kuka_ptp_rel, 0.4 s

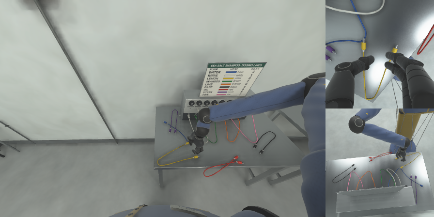R joints 91 46 -126 127 -59 -26 -41, 549 -246 953, 11 -1 -99, -89 -44 -10, 28, tips 0 -26 177, 15 24 178, -15 25 178. Torso joints 925. Base. Camera 140 -8 1746, 73 -1 -68, -1 -100 0

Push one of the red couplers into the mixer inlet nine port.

PTP_REL {A1 -5.32, A2 7.14, A3 1.19, A4 6.06, A5 -1.23, A6 -11.99, A7 3.16}
GRIP(28.0)
SET_torso({t1 1.3})
SET_base({forward -0.3, left 0.4, turn_left 0.01})
